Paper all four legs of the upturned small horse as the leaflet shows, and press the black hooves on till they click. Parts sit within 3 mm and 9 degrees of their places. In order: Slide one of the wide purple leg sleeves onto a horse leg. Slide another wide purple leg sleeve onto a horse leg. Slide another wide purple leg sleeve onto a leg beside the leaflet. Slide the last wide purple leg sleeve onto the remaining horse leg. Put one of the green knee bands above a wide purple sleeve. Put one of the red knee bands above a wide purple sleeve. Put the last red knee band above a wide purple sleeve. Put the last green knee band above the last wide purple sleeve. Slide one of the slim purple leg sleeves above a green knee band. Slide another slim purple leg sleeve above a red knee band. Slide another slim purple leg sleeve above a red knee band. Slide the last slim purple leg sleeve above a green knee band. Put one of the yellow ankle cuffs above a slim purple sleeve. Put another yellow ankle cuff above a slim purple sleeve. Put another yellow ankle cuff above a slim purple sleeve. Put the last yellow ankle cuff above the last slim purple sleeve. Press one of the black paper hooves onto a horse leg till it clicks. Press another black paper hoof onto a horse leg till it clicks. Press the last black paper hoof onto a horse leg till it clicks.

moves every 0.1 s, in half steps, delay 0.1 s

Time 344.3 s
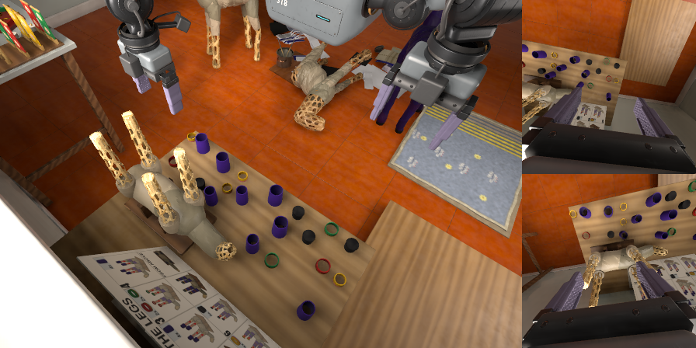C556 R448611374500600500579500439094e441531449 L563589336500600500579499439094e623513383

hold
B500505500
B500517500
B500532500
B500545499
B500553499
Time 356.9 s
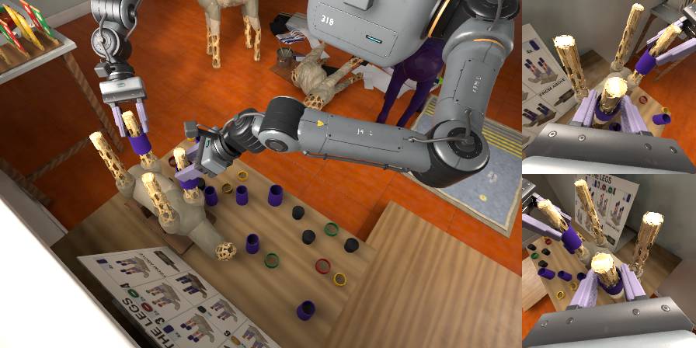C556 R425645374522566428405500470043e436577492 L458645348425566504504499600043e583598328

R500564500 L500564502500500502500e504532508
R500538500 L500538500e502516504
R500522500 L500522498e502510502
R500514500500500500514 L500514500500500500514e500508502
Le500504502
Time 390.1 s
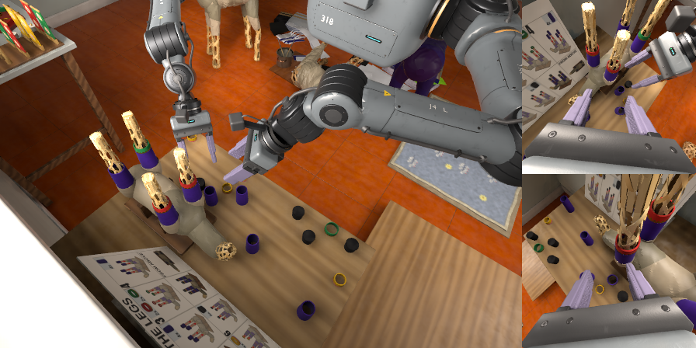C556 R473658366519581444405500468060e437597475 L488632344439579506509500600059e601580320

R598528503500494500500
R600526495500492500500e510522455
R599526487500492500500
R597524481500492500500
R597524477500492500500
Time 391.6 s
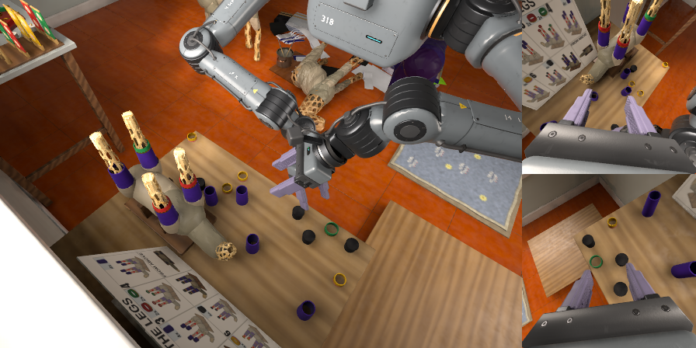C556 R551679344531581450415501448060e469618425 L520632334439579506510500600059e636581320

R569536470 L579500478
R545528482500498500500 L555500483
R526518493 L534502490
R510508495 L514500495
hold
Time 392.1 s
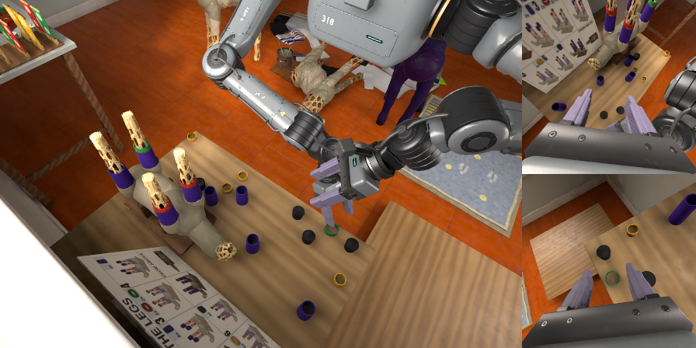C556 R563686340532581451416501446060e479621419 L534632331439579506510500599059e650580325

hold
hold
R498522502498500502500
R498546500
R500562500
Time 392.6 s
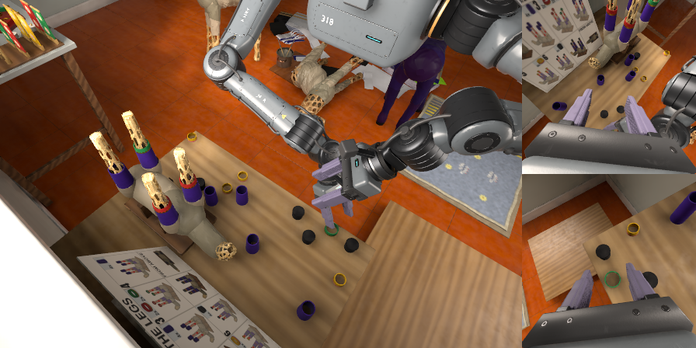C556 R562693339531581450416500446060e480623419 L534632330439579506510500599059e650580325

R502568502
R500562500
R500550500
R498532500
R498516502
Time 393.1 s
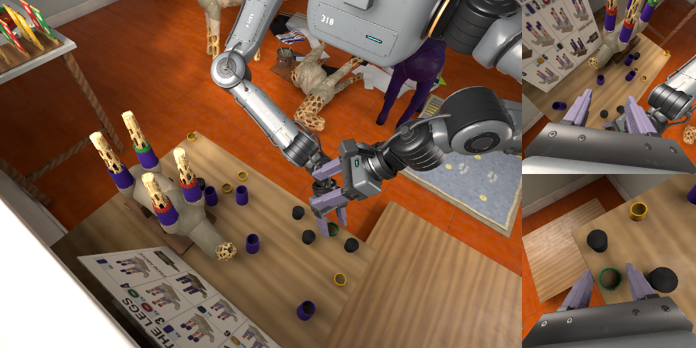C556 R562706339531581450416500446060e484628421 L534632330439579506510500599059e650580325

R500506500
R500502500
hold
R500500500500500500479
hold
hold
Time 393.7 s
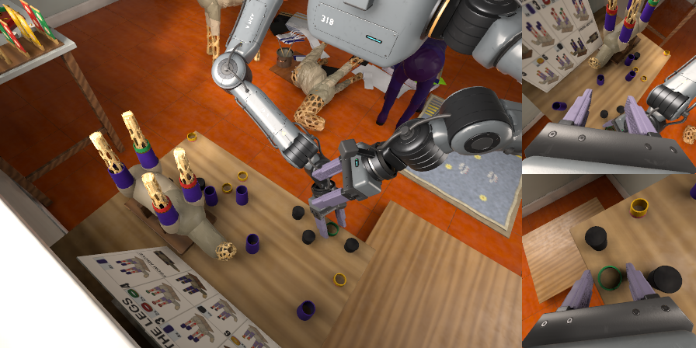C556 R562706340531581450416499446056e484628421 L534632330439579506510500599059e650580325

hold
hold
hold
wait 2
R490490503
R478476507500500498500
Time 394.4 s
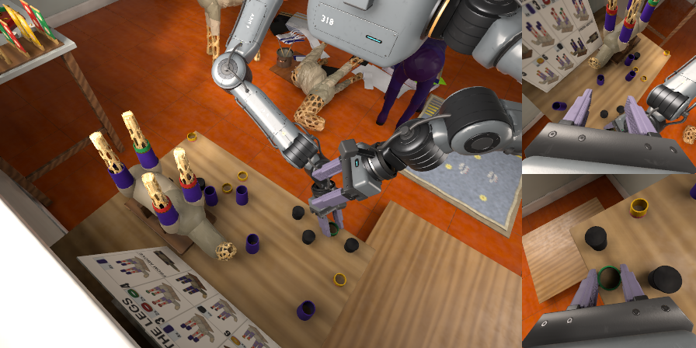C556 R562706340531581450416500446041e483628421 L534632330439579506510500599059e650580325

R457458514
R441444521
R427436524
R421438528
R417440528
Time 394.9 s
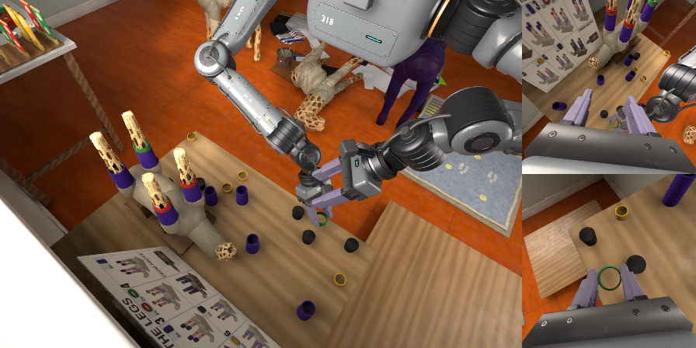C556 R545691345532580450416500446041e466620429 L534632330439579506510500599059e650580325

R415442528502498500500
R413442528
R413442526500498500500
R413444526
R413444526500498500500
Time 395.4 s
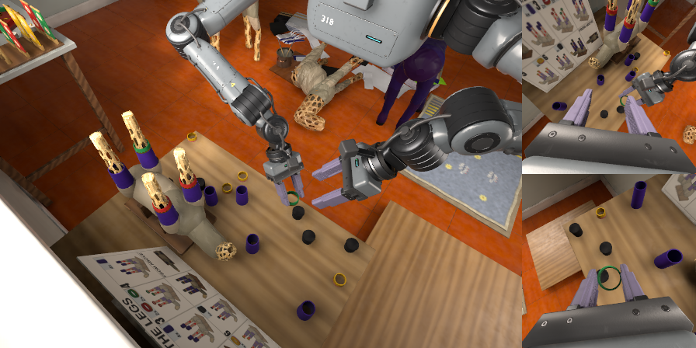C556 R522675353533581450416500445041e449608443 L534632330439579506510500599059e650580325

R413444524
R413444522500498500500
R413442522502496500500
R413442520
R415440516500498500500
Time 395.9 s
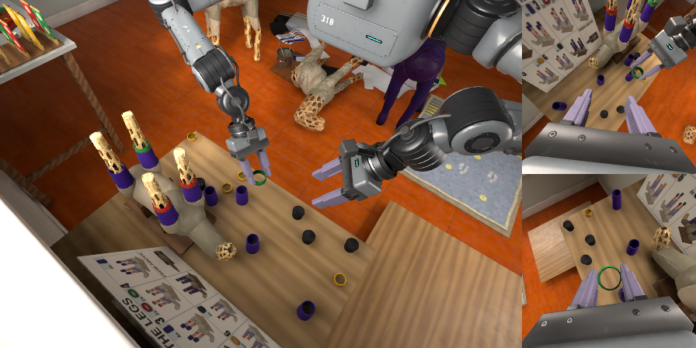C556 R497659359533581451418500443041e440596458 L534632330439579506510500599059e650580325

R417440516
R415438514500498500500
R414438510
R412438506500498500500
R414440506
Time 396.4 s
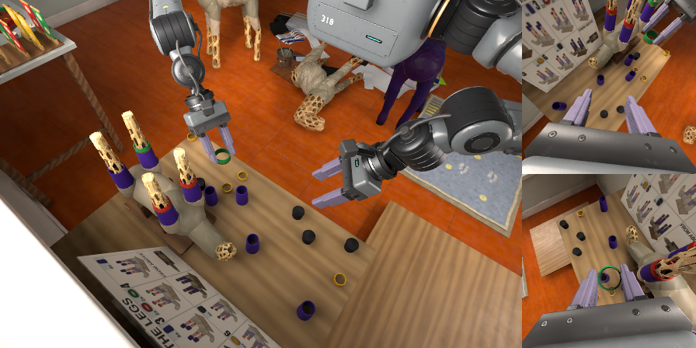C556 R476643363534581452418500442041e436586469 L534632330439579506510500599059e650580325

R412442504502498500500
R412444500
R410444495500498500500e500458492
R408448493
R405454491
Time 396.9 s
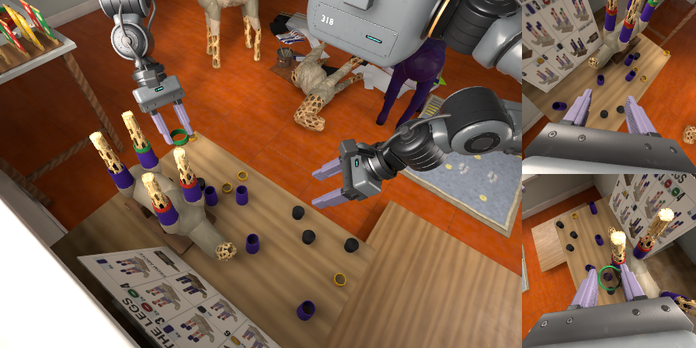C556 R451627363535581453420500441041e435576469 L534632330439579506510500599059e650580325

R405460489500498500500
R403468485e513448449 L500500500
R401478483e521438437
R403486483500500502500e528444424
R413494486e534456420
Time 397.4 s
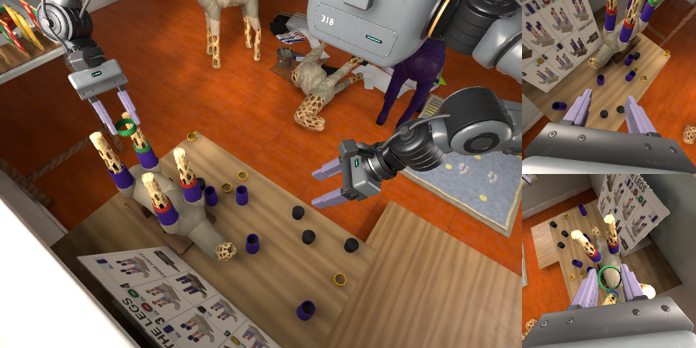C556 R422618358537580453420501439041e440562453 L534632331439579506510500599059e650580325

R437496489e531472434
R460500494e522488455
R482502497
hold
R500502500
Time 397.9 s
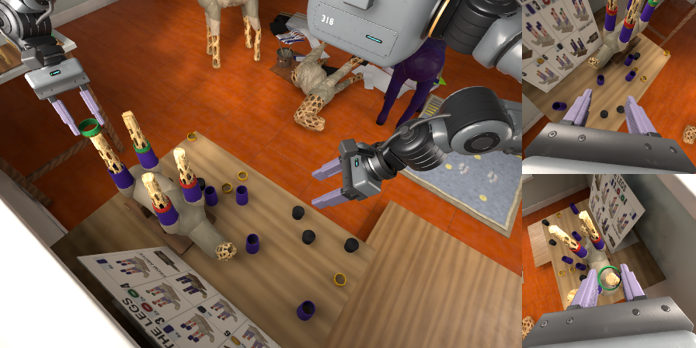C556 R412617357536581453420500440041e445558443 L534632330439579506510500599059e650580325

hold
R500502500
hold
hold
R502502500
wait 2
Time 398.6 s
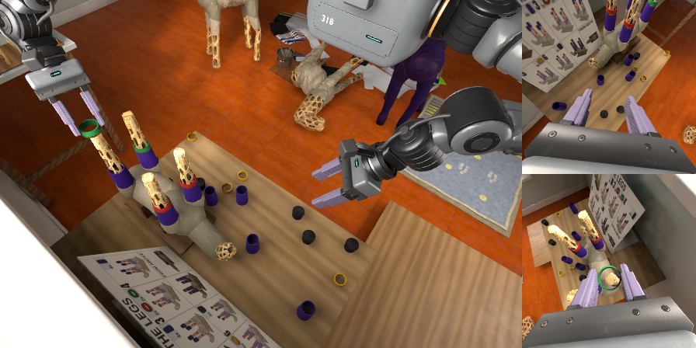C556 R413618357536581453420500440041e445559443 L534632330439579506510500599059e650580325

hold
R498506500
R498512500
R498522500
R500532500
R500548500
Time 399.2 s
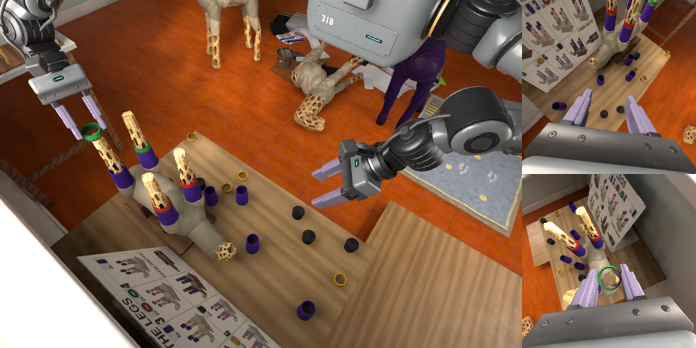C556 R412623357536581453420500440041e444561443 L534632330439579506510500599059e650580325

R500562500
R500574500
R500582500
R500582500
R500574500
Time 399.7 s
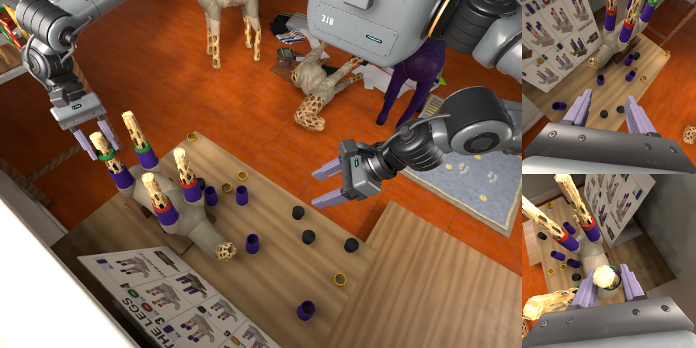C556 R412645357536581453420501440041e442572444 L534632330439579506510500599059e650580325

R498554500
R498536500
R500522498
R500512498500500500515
R500506500
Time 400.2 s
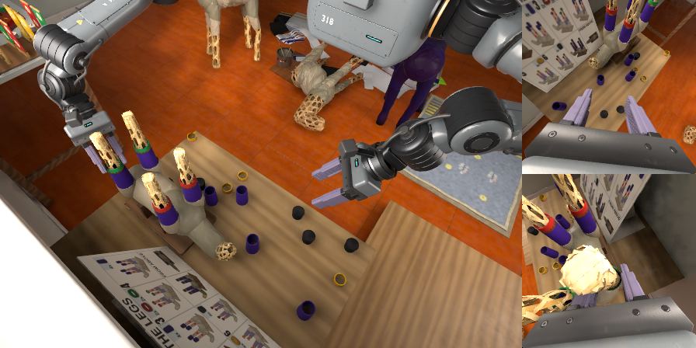C556 R412653357536581453420501440041e443577442 L534632331439579506510500599059e650580325

hold
hold
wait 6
R500498500
hold
hold
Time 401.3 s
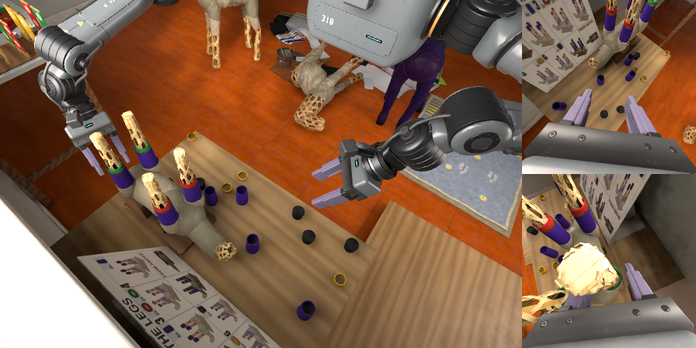C556 R412653357536581453420500440056e443578443 L534632330439579506510500599059e650580325

hold
R493498510 L500506494500500500497
R483496527500500502500 L501514488
R473492551 L501524478
R472492574 L500532470
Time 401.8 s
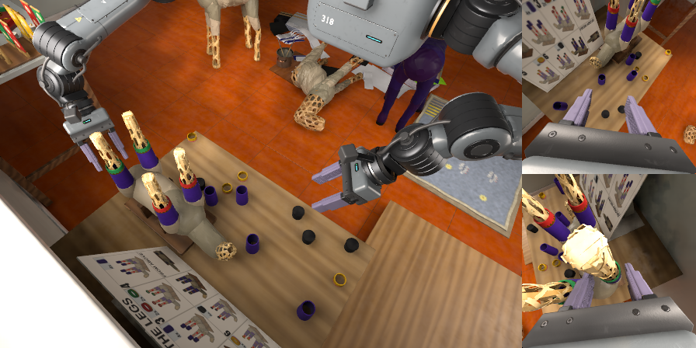C556 R408651365535581453420500440056e441576448 L534636327439579506510500599057e650581325

R492494588500502498500 L500538464500500498500e496502498
R519498593498506498500 L500542460e494506498
R544506586498508498500 L502542460e494512498
R566510573498508498500 L502542460
R583514554496510496500 L502540458500502498500
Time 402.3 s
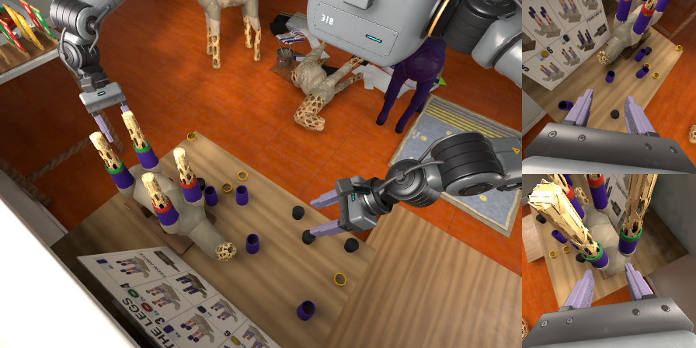C556 R416652386533580450417500444056e435577481 L534646317440579506510500599056e649584325

R590516539496510496500 L502540458
R595522525496512496500 L500542460
R597524515496512496500 L500540460498500498500
R598528503496512496500 L502540460
R596530491494512498500 L500542458
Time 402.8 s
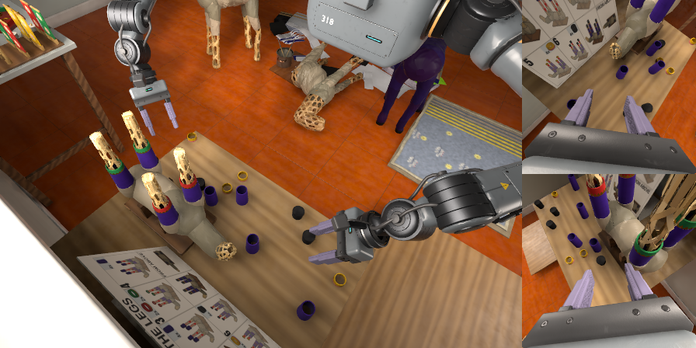C556 R444659392528577443410500456056e438582502 L535659305441581507512500599056e645587323

R593532481494514498500 L500542458500500498500
R591534473496514496500 L500540460500502498500
R586536464496512496500 L500540460
R584538456496512498500 L500542460
R580538452494514498500 L500544462
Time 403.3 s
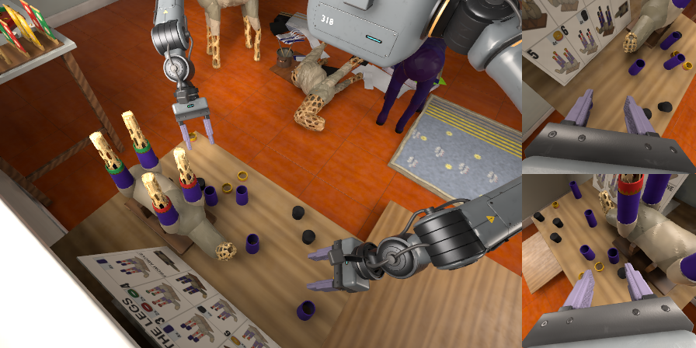C556 R466668384523574437406500466056e438589497 L535669294442581508513500599056e639592322

R575540448494512498500 L500544464498500498500
R571542444496510500500e498540426 L498546464
R569544442496510500500e504544420 L498546466500500498500
R561544447498510500500e508546427 L498544470
R554544455498508500500e513544437 L499538474
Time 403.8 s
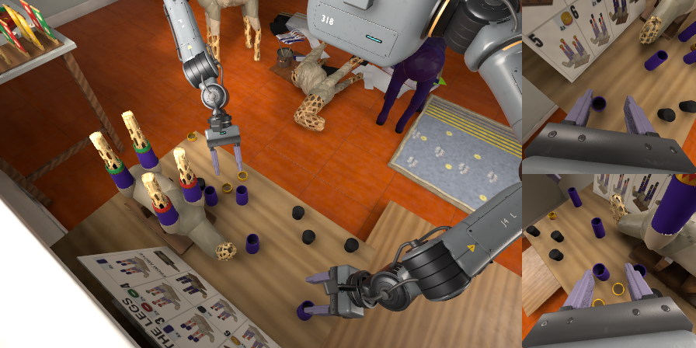C556 R485680369516572432403500476056e438601478 L534681285443582508513500599056e630596321

R539532470498504500500 L499528482
R523520483 L499518488
R508510494
R502504500
hold
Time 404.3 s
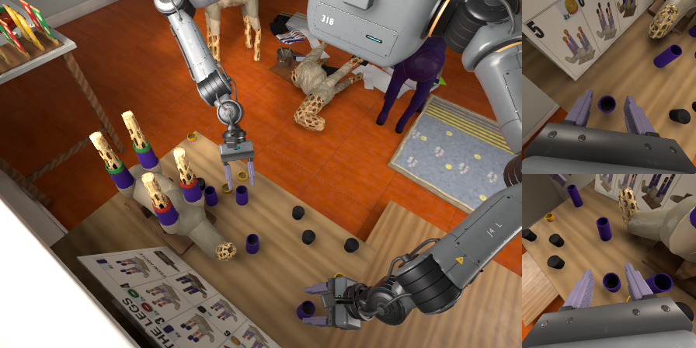C556 R491685364515571431402500478056e440606471 L534686282443582508513500599056e627598321

R500500500
R500502500 L500502500
R500516500500502500500 L502516500500502500500
R500530502500502498500 L502530502
R502538502 L502538502
R500540502498500500500 L500538502
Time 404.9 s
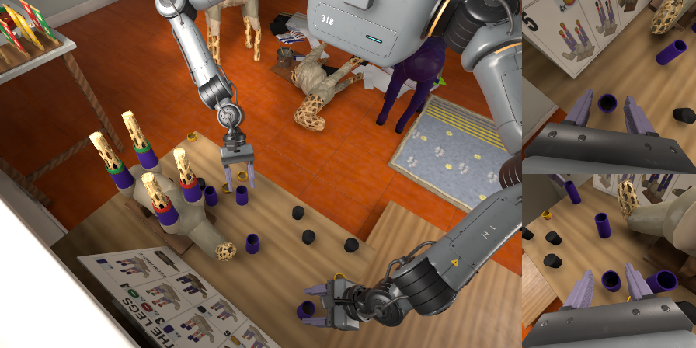C556 R491692365515571431402500479056e442609470 L535692282443582508514500599056e625601322

R500530502 L500530500
R500516500 L500516500
L500506500
R500502500 L500502500
R500500500500500500478 L500500500500500500477
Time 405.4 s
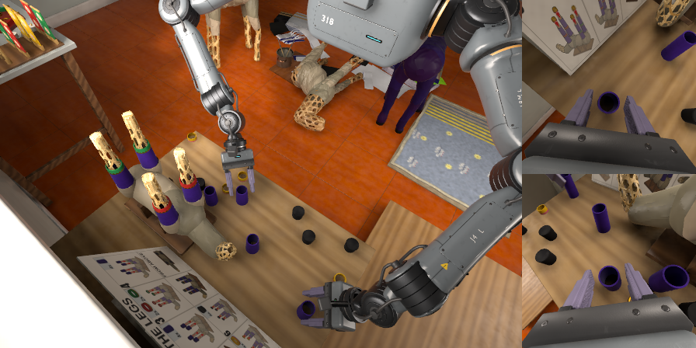C556 R492695365515570431402500479056e443611470 L535696282443582508514500599056e623603322

hold
hold
hold
hold
hold
hold
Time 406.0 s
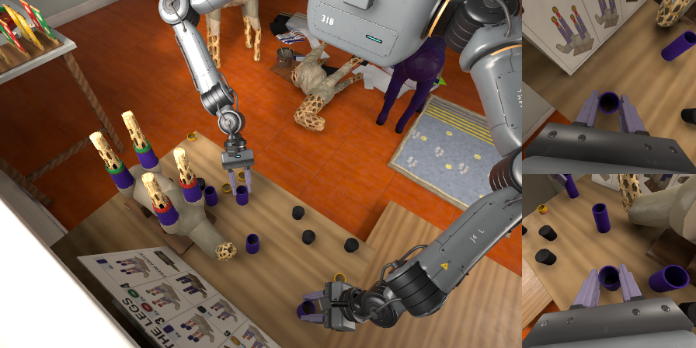C556 R492695365515570431402500479036e443611470 L535696282443582508514500599036e623603322

hold
R494490502 L494490506
R488476503 L485478515
R480456505 L471458525
R472440507 L460440536
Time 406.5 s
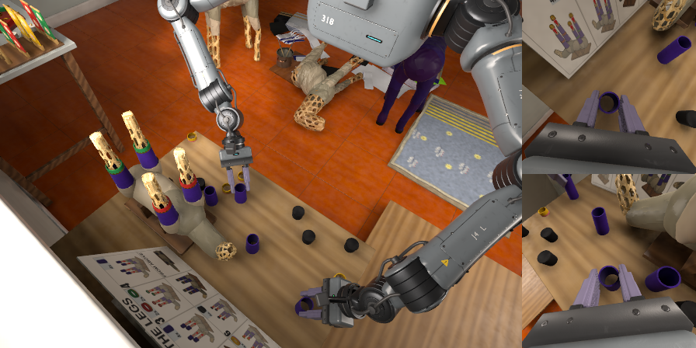C556 R488688366515570430402500479036e441608472 L530689287443582508514500599036e625601322

R464428510 L454430544
R460424510500502500500 L450430549500502500500
R460426510 L448428549
R462424508502502500500e487450525 L446428549500502500500
R460424508e489452527 L446428549500502500500
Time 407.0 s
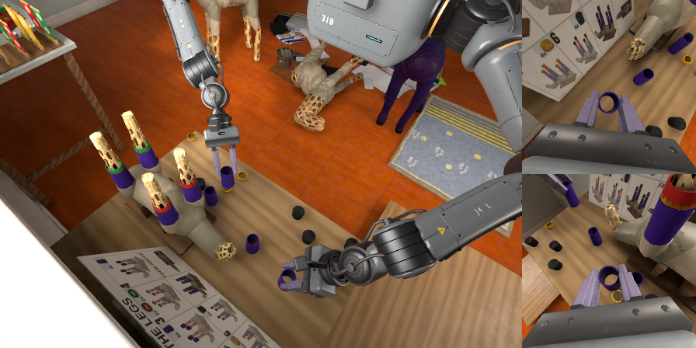C556 R478667368514571431402500480036e437596481 L516669300443582508515500599036e624594320

R458424508500502500500e494458530 L446426547500502500500
R460426510500502500500e495456528 L448428547500504500500
R462424508500502500500e497460526 L448428549
R460424506500502500500 L448426549
R460426508 L448426547500502500500
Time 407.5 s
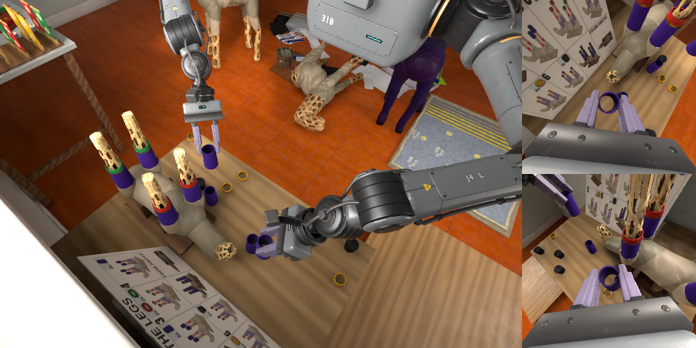C556 R467646371513571430402500482036e436585489 L502649313443582509517501599036e615587319

R460424508500502500500 L448426547
R458424506 L448428547500504498500e448462503
R456426504502504500500 L448426547e446454505
R456428504 L448426545502502500500
R454428504500502500500 L448428545502502500500
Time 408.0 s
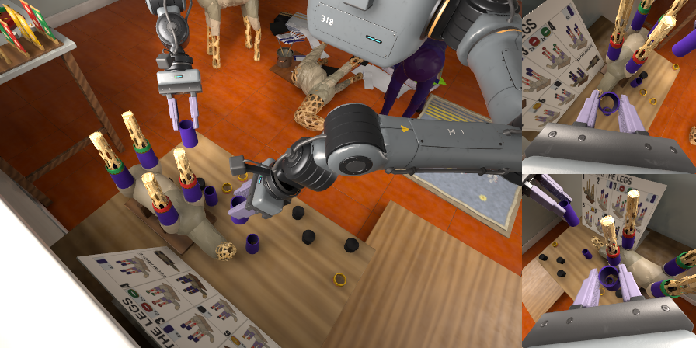C556 R456628372511571430401500485036e436577494 L489631324444582511519500598036e601577319

R450430505500502500500 L446430549500502500500
R444436503 L443434551500502500500
R440440503500502500500e502474502 L440436549500502500500
R434448503 L437440551
R428458504500502500500 L435450553500502500500
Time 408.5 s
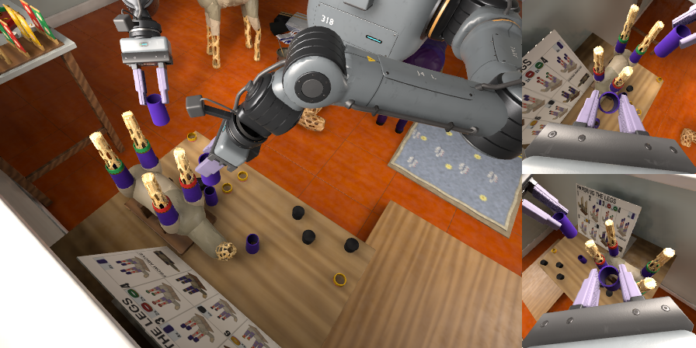C556 R438609373510571430401500486036e437571495 L471611339444582512521500598036e584566325

R428474504 L433464553
R432484503 L438478547
R450494503500502502500 L454490534
R470500502 L471498521
R486502501 L488502509
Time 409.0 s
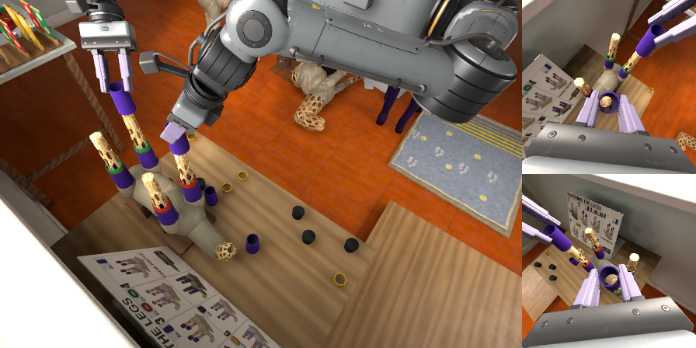C556 R425606374509571430401500487036e436570494 L458607349444582512521500598036e569561335

hold
L500500500
hold
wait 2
R500506500 L500506498
R500514500 L500512498
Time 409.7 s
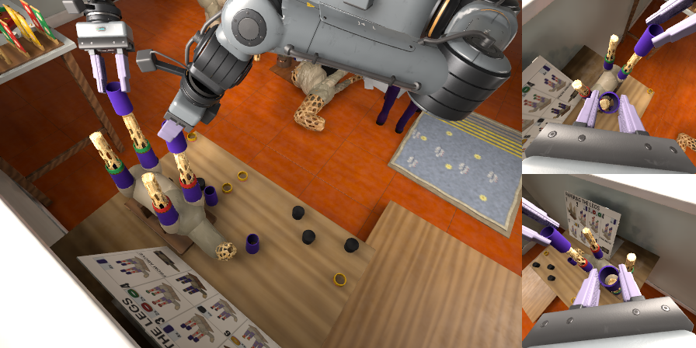C556 R424606374508571430401500488036e436570494 L458607349444582512521500598036e569562335

R500524500 L500522498
R500534500 L500534500
R500560500 L502560500
R502586500 L502586500
R502598500 L500596500
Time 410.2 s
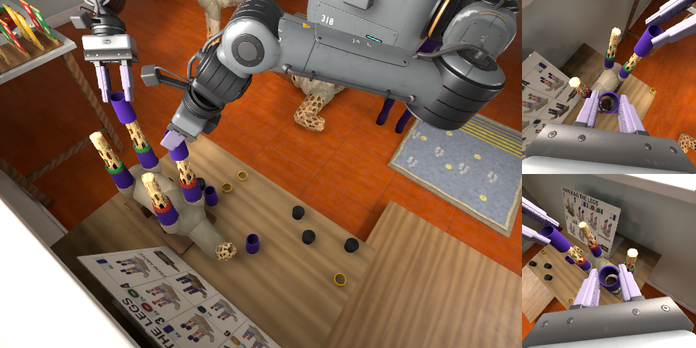C556 R424621374508571430401500488036e436575495 L458621349444582512521500598036e570569333

R500592500 L500592500
R498568500 L500568500
R500540500 L500540500
R500520500 L500520500
R500512500500500500514 L500512500500500500514
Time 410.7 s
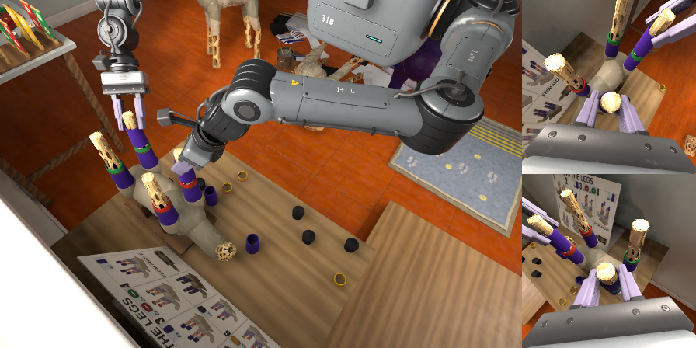C556 R425636374509571430401500488036e437580495 L458637349444582512521500598037e570578332

R500506500 L500506500
R500502500
hold
hold
hold
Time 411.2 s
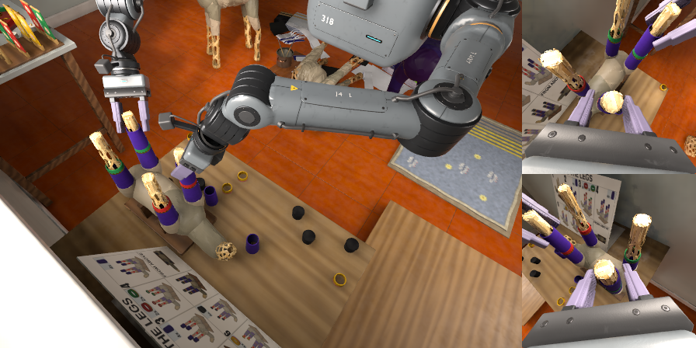C556 R425638374509571430401500487050e437580495 L458638349444582512521500598051e570579332

R499500512500500498506 L510500497500500500505
R500502530 L526500493
R509514552 L545510486
R523530563 L561522483
R541550552502498500500 L567538477
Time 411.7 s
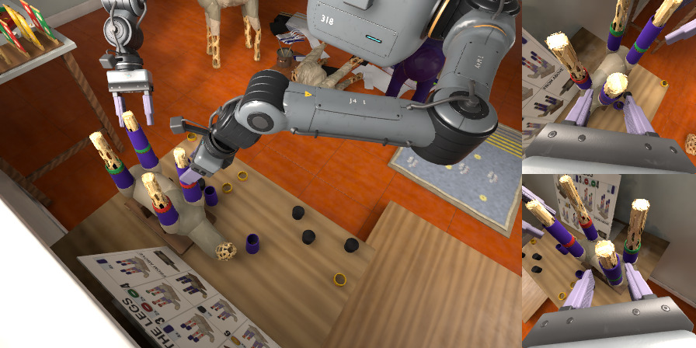C556 R428642385509571430401500488056e439581504 L469641345444582512521500598056e579581327

R556566529504498500500 L563550473
R564572505506496502500e498508494 L557558471500498500500
R565570487508496502500 L553560471500496500500
R565566471508496502500 L551564469500496500500
R564566463508496502500 L547566470500496500500
